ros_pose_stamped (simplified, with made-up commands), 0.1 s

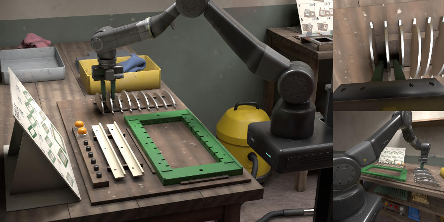R 621 -387 919, 0 0 -100, -100 -2 0, 23. Base. Camera 968 1551 1625, -26 -89 -36, -96 28 0
pose: {position: {x: 0.6206, y: -0.3874, z: 0.9190}, orientation: {x: 0.713, y: -0.701, z: -0.002, w: 0.001}}
gripper: {position: 0.0225}
base: {forward: 0.0000, left: 0.0000, turn_left: 0.000}

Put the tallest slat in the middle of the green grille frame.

pose: {position: {x: 0.6206, y: -0.3874, z: 0.9191}, orientation: {x: 0.713, y: -0.701, z: -0.001, w: 0.001}}
gripper: {position: 0.0000}
base: {forward: 0.0002, left: -0.0001, turn_left: 0.000}
